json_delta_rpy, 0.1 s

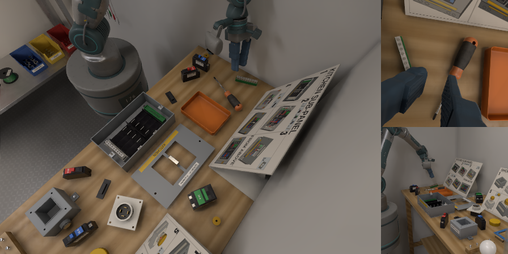R 543 279 121, 31 -19 -93, -19 -97 13, 24. Base. Camera 781 -261 713, -30 34 -89, 76 65 -1

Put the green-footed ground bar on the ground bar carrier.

{"arm": {"position": {"x": 3.5, "y": 14.5, "z": -3.5}, "rotation": {"roll": -0.2, "pitch": -0.2, "yaw": 8.6}}}
